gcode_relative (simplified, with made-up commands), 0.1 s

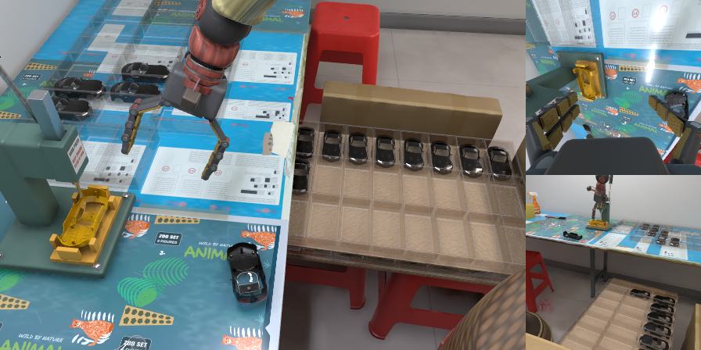R 704 198 923, 6 49 -87, -65 -64 -40, 132. Camera 132 426 1513, 54 -42 -72, -62 -78 -1

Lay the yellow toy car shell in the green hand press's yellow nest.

M2
